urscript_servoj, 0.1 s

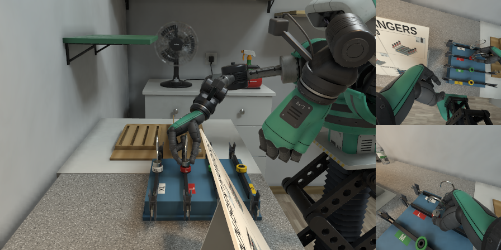R joints 84 13 -85 88 52 -50 87, 523 188 96, -9 56 -82, 99 16 0, 7, tips 15 31 124, 15 62 125, 7 45 63, -10 43 56, -22 42 51. L joints 120 99 -93 105 113 -95 54, 360 398 222, -27 -70 -66, -73 -30 62, 9, tips 15 -29 125, 15 -64 125, 6 -44 75, -9 -41 66, -21 -39 60. Torso joints 274. Base. Camera 553 927 421, -4 -95 -30, -100 4 2
servoj([1.4738, 0.2285, -1.4821, 1.5373, 0.9034, -0.8737, 1.5125]) # right
rq_move(235) # right
set_thumb([0.015, 0.031, 0.124]) # right
set_index([0.015, 0.062, 0.125]) # right
set_middle([0.007, 0.045, 0.063]) # right
set_ring([-0.010, 0.043, 0.056]) # right
set_little([-0.022, 0.042, 0.051]) # right
servoj([2.0948, 1.7319, -1.6162, 1.8254, 1.9675, -1.6638, 0.9439]) # left
rq_move(230) # left
set_thumb([0.015, -0.029, 0.125]) # left
set_index([0.015, -0.064, 0.125]) # left
set_middle([0.006, -0.044, 0.075]) # left
set_ring([-0.009, -0.041, 0.066]) # left
set_little([-0.021, -0.039, 0.060]) # left
set_torso([0.274])
set_base([0.000, 0.000, 0.0000])

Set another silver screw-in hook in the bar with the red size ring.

servoj([1.4706, 0.2084, -1.4897, 1.5673, 0.7917, -0.9620, 1.6753]) # right
rq_move(255) # right
set_thumb([0.016, 0.044, 0.121]) # right
set_index([0.017, 0.049, 0.121]) # right
set_ring([-0.010, 0.042, 0.056]) # right
servoj([2.0949, 1.7313, -1.6162, 1.8233, 1.9678, -1.6643, 0.9427]) # left
rq_move(231) # left
set_thumb([0.015, -0.030, 0.124]) # left
set_base([0.000, 0.000, 0.0002])
